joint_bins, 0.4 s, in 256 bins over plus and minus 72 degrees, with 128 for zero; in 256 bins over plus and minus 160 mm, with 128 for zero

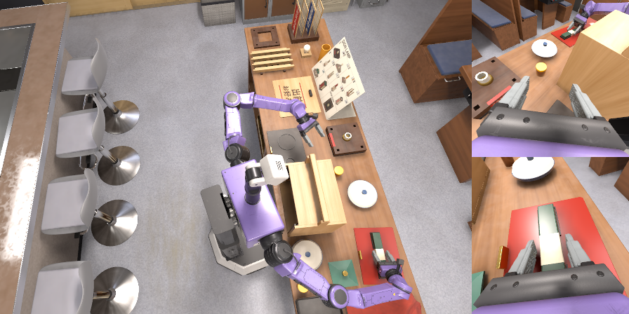R joints 64 59 103 49 113 87 -122, 596 -415 32, 26 73 -63, 94 -34 1, 58. L joints 121 79 56 111 128 54 -76, 510 224 215, 29 -79 -54, -94 -35 0, 80. Torso joints 693. Base. Camera -92 -312 1602, 11 39 -91, 94 -35 -4

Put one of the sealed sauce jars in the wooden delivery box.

130 130 128 131 127 129 130 158 124 123 128 126 132 123 127 217 128 128 128 128
